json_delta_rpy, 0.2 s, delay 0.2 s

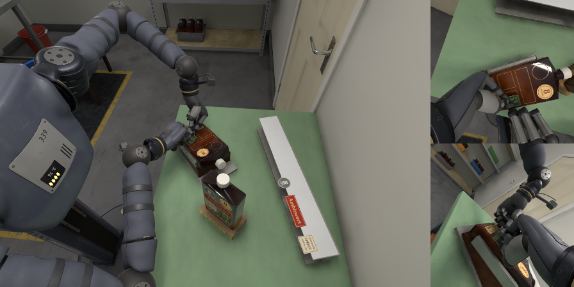R 354 237 94, 45 31 -84, 22 87 44, 0, tips 21 44 81, 17 49 125, 6 44 75, -10 40 66, -22 39 60. L 369 271 94, -27 -76 -59, -52 -40 75, 0, tips 16 -39 124, 17 -50 125, 6 -45 62, -10 -43 56, -22 -41 51. Camera 508 -240 726, -7 59 -80, 100 8 -3

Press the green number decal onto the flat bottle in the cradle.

{"right": {"index": {"index_x": -0.3, "index_y": -1.0, "index_z": 0.0}}}
